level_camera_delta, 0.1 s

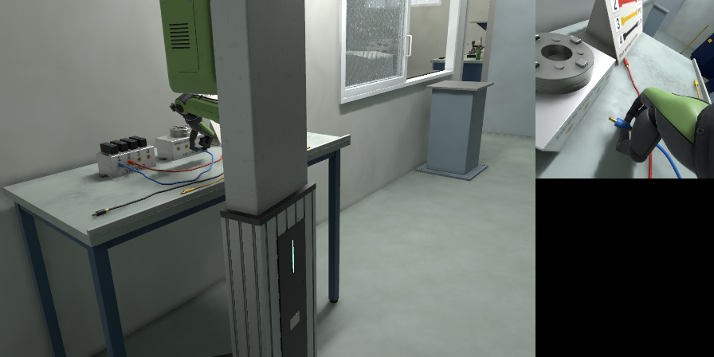R -293 451 1678, -24 97 -6, 68 21 70, 3, tips 17 33 106, 18 58 107, 7 45 63, -11 43 56. Base. Camera 1343, -1 32 95, 100 4 0

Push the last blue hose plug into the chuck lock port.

R497500503500500500497t500502499i501495498m500500500r500500500 B500500500
